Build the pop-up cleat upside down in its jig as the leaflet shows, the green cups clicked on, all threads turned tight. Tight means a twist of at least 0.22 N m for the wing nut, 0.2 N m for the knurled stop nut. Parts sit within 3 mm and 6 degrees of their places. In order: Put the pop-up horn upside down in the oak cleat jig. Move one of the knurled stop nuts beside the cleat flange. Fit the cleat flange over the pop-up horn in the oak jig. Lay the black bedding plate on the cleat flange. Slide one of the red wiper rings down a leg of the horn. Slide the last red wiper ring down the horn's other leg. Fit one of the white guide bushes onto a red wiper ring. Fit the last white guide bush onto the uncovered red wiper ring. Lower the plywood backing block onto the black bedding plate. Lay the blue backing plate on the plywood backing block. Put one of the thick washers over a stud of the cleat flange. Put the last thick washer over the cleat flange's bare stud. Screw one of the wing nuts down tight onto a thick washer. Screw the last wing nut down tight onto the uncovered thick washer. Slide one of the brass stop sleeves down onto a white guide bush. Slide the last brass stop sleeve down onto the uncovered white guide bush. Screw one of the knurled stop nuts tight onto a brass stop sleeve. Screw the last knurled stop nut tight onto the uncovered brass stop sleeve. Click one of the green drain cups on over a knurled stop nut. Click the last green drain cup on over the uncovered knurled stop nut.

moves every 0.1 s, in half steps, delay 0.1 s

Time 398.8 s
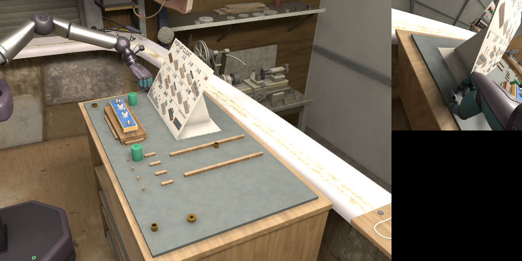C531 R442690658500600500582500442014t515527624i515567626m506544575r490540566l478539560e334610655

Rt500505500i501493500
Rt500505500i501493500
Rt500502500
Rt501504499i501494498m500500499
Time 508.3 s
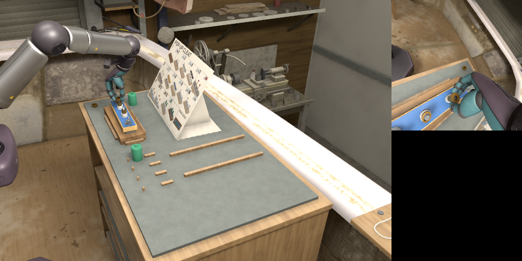C531 R424666589515598489419518556019t514530625i524563625m506564625r490540561l479540556e396581511

R504498499503652500500m500495498r500501497l500501498e412422493
R504498499502652499500
R503498498500652497500r500501498l500501498
R505498496500648497500
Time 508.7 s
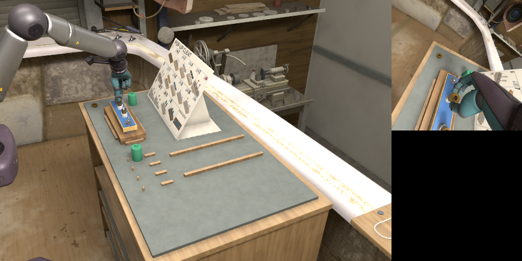C531 R424666589500598482495518598019t515529625i524563625m506564625r490541558l478541553e384569508

R504498495500644497500
R504498495502640499500t503513496r500501499l500500499
R504496495500638497500
R502498493500640497500
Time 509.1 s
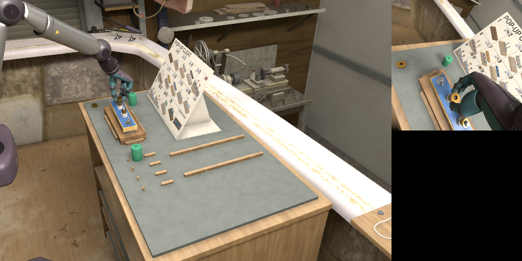C531 R424666589487598487566519573019t515530625i524563625m506564625r490542557l478541552e366562518

R501496492498644497500i498493498r499501499
R500496493498648497500
R500496493498650497500
R498496491498652497500
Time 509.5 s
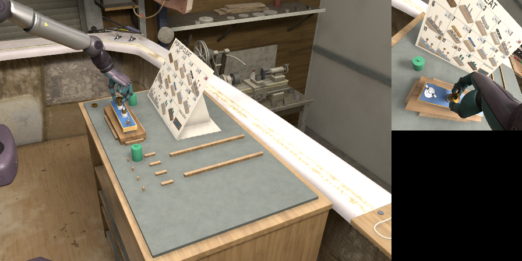C531 R424666589481598500598519506019t516530625i524564625m506564625r490543556l478541551e350564533

R498496491498652497500
R497496492499652498500
R495498494497650500500
R495498494498636501500
